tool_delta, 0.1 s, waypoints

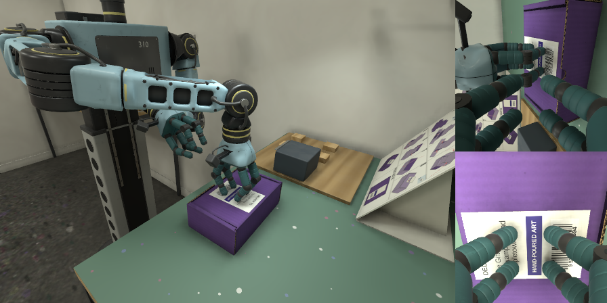R 28 331 447, 3 100 -2, -80 4 60, 22, tips 19 -19 131, 19 19 131, -19 18 131, -19 -20 131. L -76 258 526, 71 47 -53, -38 88 28, 15, tips 18 16 131, 19 -16 131, -19 -16 131, -19 16 131. Base. Camera 416, 1 45 89, 100 -3 0

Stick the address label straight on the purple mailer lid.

R500508487499500500501t500500500i500500500m500500500r500501500 L500500501499500499499t500499500i500500501m500500500r500500500 B500500500
